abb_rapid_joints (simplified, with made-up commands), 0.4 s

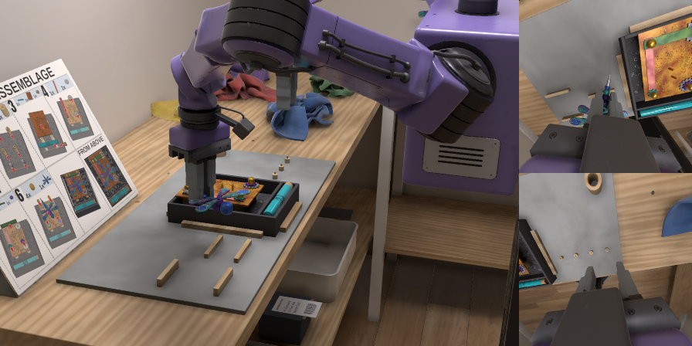R joints 142 55 38 122 -44 -86 75, 428 -244 149, 0 0 -100, 1 -100 0, 40. L joints 125 41 48 113 -49 -77 54, 458 173 96, 0 0 -100, -44 -90 0, 13. Torso joints 684. Base. Camera 10 1278 597, 28 -89 -36, -95 -30 1
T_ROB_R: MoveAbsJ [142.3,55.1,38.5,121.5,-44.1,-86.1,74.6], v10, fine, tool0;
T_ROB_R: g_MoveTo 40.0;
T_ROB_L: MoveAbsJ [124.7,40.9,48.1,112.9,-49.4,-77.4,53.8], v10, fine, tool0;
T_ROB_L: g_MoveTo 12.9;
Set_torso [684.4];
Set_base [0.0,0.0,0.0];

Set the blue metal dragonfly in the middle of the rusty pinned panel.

T_ROB_R: MoveAbsJ [142.2,55.1,38.5,121.6,-44.2,-86.0,74.6], v10, fine, tool0;
T_ROB_L: MoveAbsJ [122.6,19.4,48.7,99.8,-40.9,-70.0,89.0], v300, fine, tool0;
T_ROB_L: g_MoveTo 0.0;
